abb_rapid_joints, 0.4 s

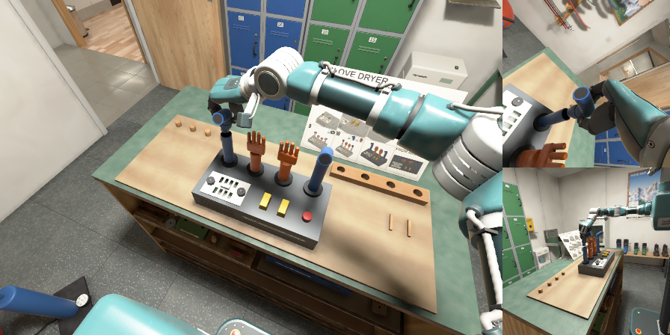R joints 91 4 -91 81 88 -38 -15, 530 276 269, 25 19 -95, 0 98 20, 23, tips 15 28 124, 24 66 125, 6 65 124, -10 43 56, -22 42 51. Torso joints 801. Base. Camera 124 29 656, 56 25 -79, 40 -92 0
MoveAbsJ [90.7,4.3,-91.5,81.5,87.6,-38.5,-14.7], vmax, fine, tool0;
g_MoveTo 23.0;
Set_thumb [15.1,27.6,123.9];
Set_index [23.8,66.4,125.1];
Set_middle [5.6,64.8,124.4];
Set_ring [-10.4,42.6,55.8];
Set_little [-21.9,41.5,50.6];
Set_torso [801.5];
Set_base [0.0,0.0,0.0];

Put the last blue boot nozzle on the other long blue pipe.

MoveAbsJ [89.8,3.8,-90.4,79.4,91.3,-40.5,-18.8], vmax, fine, tool0;
g_MoveTo 8.1;
Set_thumb [16.7,42.5,120.1];
Set_index [22.6,58.3,123.1];
Set_middle [6.3,58.9,122.6];
Set_ring [-10.7,42.6,55.7];
Set_little [-21.5,41.5,50.7];
Set_base [0.0,0.2,0.0];
